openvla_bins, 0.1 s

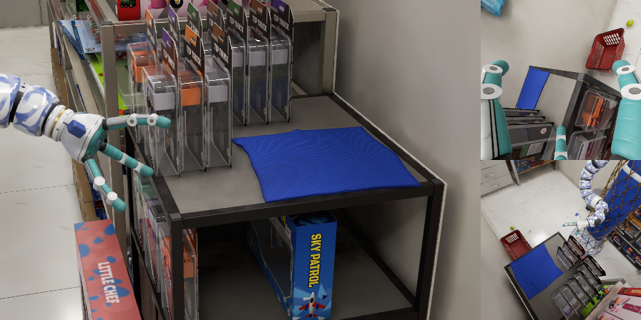R -163 12 1297, 89 46 0, -42 82 39, 142, tips 0 -89 143, 77 44 143, -77 45 143. Camera 1472, 1 -91 -41

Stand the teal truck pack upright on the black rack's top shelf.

117 122 140 125 128 121 255 128 128 128 128 128 128 128 128 128
